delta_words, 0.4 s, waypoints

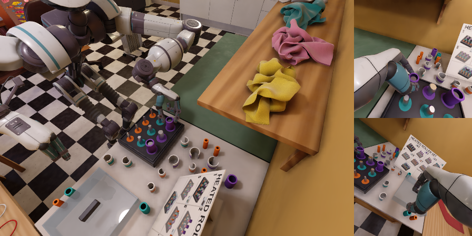R -397 479 254, 0 100 -1, 87 -1 -50, 29, tips 21 24 153, 22 91 155, 9 55 92. L -55 620 490, 0 77 -63, -100 1 0, 18, tips 21 -31 153, 23 -84 155, 9 -55 79. Base. Camera 722, -3 78 62, 100 3 0

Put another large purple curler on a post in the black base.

R right 0 open 1t500499500i500500500m500500500 L right 1 up 18 near 1 open 3t500502500i500498500m500500500 B500500500
